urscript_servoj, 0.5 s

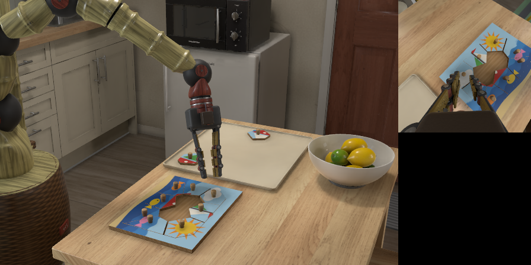R joints -10 7 43 76 -33 50 91, 669 -3 84, 21 -39 -90, -87 -49 1, 26. Torso joints 31. Base. Camera 903 -1303 743, -19 91 -38, 98 20 0
servoj([-0.1766, 0.1284, 0.7433, 1.3282, -0.5763, 0.8709, 1.5959])
rq_move(204)
set_torso([0.031])
set_base([0.000, 0.000, 0.0000])

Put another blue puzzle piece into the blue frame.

servoj([-0.3638, 0.2515, 0.6876, 1.2072, -0.5481, 0.9368, 1.5977])
set_base([0.000, 0.000, 0.0003])
